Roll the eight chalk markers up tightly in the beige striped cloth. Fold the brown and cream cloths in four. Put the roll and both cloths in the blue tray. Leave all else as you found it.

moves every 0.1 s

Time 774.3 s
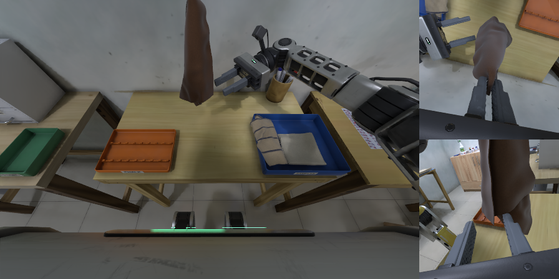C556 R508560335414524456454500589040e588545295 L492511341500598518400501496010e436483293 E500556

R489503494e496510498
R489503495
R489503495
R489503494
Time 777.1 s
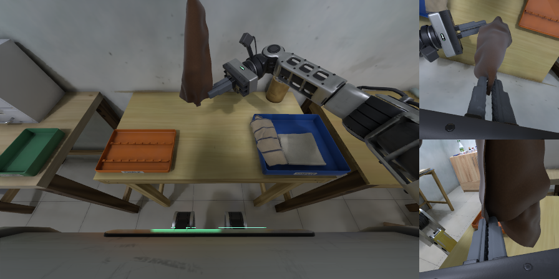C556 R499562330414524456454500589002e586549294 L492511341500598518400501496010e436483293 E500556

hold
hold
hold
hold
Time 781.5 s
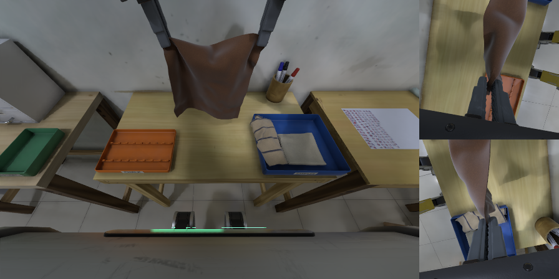C556 R528530332492600500500500600002e590497293 L477530332521598500500500400009e411492288 E500556

hold
hold
hold
hold
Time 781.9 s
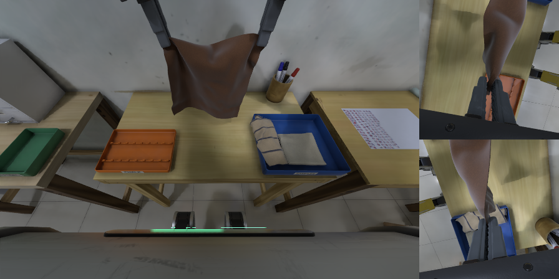C556 R529530332492600500500500600002e590497293 L477530332521598500500500400009e411492288 E500556

hold
hold
hold
hold
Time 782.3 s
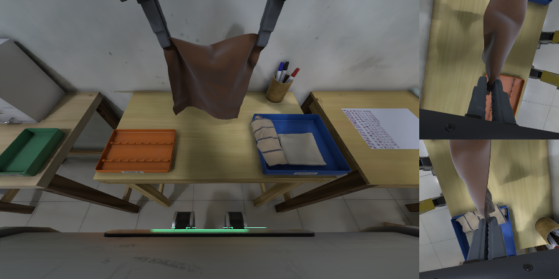C556 R529530332492600500500500600002e590497293 L477530332521598500500500400009e411492288 E500556

hold
hold
hold
hold
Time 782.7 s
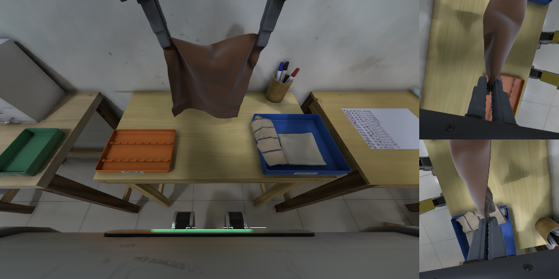C556 R529530332492600500500500600002e590497293 L477530332521598500500500400009e411492288 E500556

hold
hold
hold
hold
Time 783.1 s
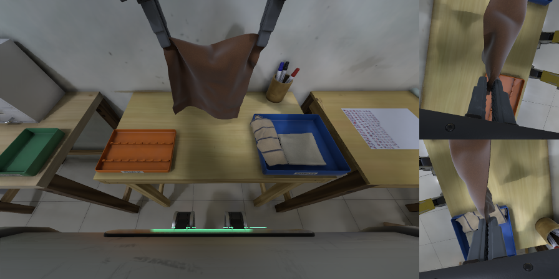C556 R529530332492600500500500600002e590497293 L477530332521598500500500400009e411492288 E500556

hold
hold
hold
hold
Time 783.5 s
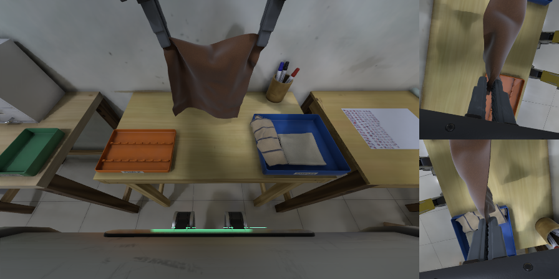C556 R529530332492600500500500600002e590497293 L477530332521598500500500400009e411492288 E500556

hold
hold
hold
hold
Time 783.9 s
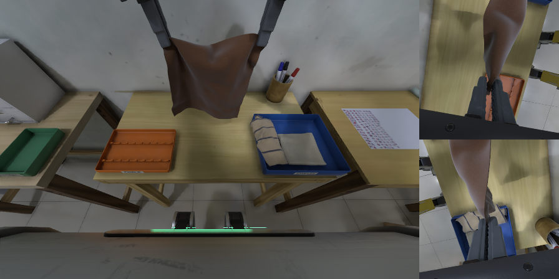C556 R529530332492600500500500600002e590497293 L477530332521598500500500400009e411492288 E500556

hold
hold
hold
hold
hold
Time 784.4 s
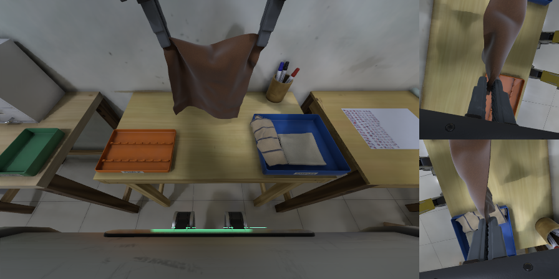C556 R529530332492600500500500600002e590497293 L477530332521598500500500400009e411492288 E500556

R495500491499507499500 L498502506500507501500
R491501482499515498500 L495503512501514502500
R488501479499517497500 L494504514501517502500e509502506
R488500480498517497500 L495504514501518502500
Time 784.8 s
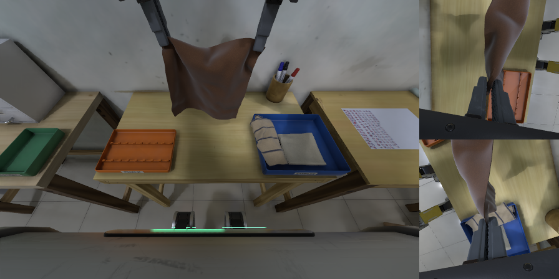C556 R525530326494600500517501599002e590496293 L476531336518598498484501401009e413493290 E500556

R486500480498518497500 L495505513501518503500
R485501481499518497500 L495506513501517502500
R484501482499517497500e490489500 L495506511501517502500
R484501483498518497500e488488500 L496505510502517502500
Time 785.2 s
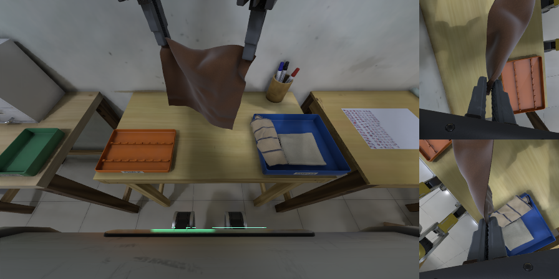C556 R519530318499600500541501591002e586492293 L473533341514599494459501409009e417495293 E500556

R483501483498518498500 L497505509502517503500
R482501484499518498500 L497506508501518503500
R482502485499517497500 L498506506501518502500
R480502485498517497500 L499506504501517502500
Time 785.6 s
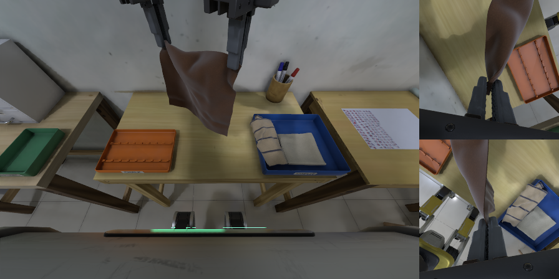C556 R512531311503600497564500577002e579488294 L472536345509599493436500423010e421496295 E500556

R477501486498518498500 L500507503502517502500
R475502486498518499500 L500507502502517501500
R471503486498517500500e476491500 L500507502502517501500
R467504486498517500500 L500507501502518501500
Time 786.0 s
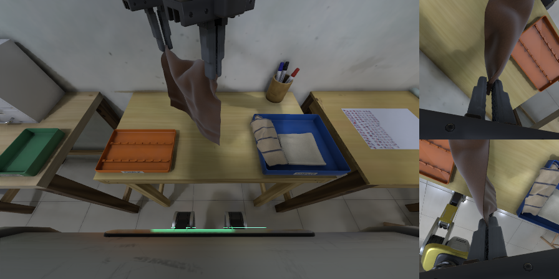C556 R501532304504600493581501558002e569485294 L472539346505600494419501441010e422498296 E500556

R464505486499518499500 L501507501503518501500
R463506487499518499500 L500507501503517500500
R464506488498517500500 L500508501502517501500
R466507489498517500500 L500509501502517501500
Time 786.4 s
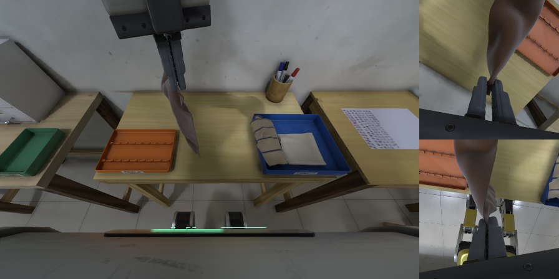C556 R485534299503599490594500535002e555483294 L472542346503600497406501465010e422500297 E500556

R470508490498518500500 L502510501502517501500
R474509492498518500500e478498496 L501510501502517501500
R482509495498517500500 L501510500502518501500
R489509497499516500500 L501511500502516501500e498502500
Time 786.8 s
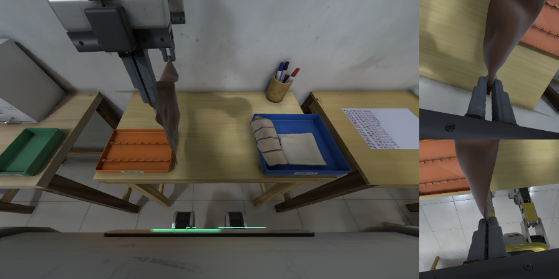C556 R475538295501599487599500513002e546482293 L473546346501600499401500487010e421502297 E500556

R498512498499510500500 L505514500501510500500
R507516499 L509517500
R515519500500501500500 L515520500
R520521500 L519521500
